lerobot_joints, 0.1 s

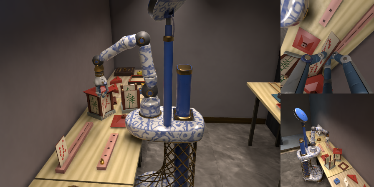R joints -5 0 -6 120 1 59 -8, 395 -3 290, 0 1 -100, 99 11 0, 0, tips 0 -9 146, 5 5 146, -5 5 145. Torso joints 579. Base. Camera -64 1435 920, 12 -91 -39, -99 -12 -3
{"j1.pos": -5.3, "j2.pos": 0.3, "j3.pos": -6.4, "j4.pos": 120.4, "j5.pos": 0.9, "j6.pos": 59.4, "j7.pos": -7.7, "grip.pos": 0, "thumb_x.pos": 0.0, "thumb_y.pos": -9.0, "thumb_z.pos": 146.1, "index_x.pos": 4.9, "index_y.pos": 4.6, "index_z.pos": 145.7, "middle_x.pos": -5.2, "middle_y.pos": 4.6, "middle_z.pos": 145.2, "t1.pos": 578.8, "forward.pos": 0.0, "left.pos": 0.0, "turn_left.pos": 0.0}

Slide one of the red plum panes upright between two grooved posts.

{"j1.pos": -1.4, "j2.pos": -4.5, "j3.pos": -10.2, "j4.pos": 122.8, "j5.pos": -0.6, "j6.pos": 62.0, "j7.pos": -15.6, "grip.pos": 27, "thumb_x.pos": 0.0, "thumb_y.pos": 20.8, "thumb_z.pos": 124.1, "index_x.pos": -25.0, "index_y.pos": -18.4, "index_z.pos": 113.7, "middle_x.pos": 22.8, "middle_y.pos": -18.4, "middle_z.pos": 116.2, "t1.pos": 578.8, "forward.pos": 0.1, "left.pos": 0.0, "turn_left.pos": 0.0}
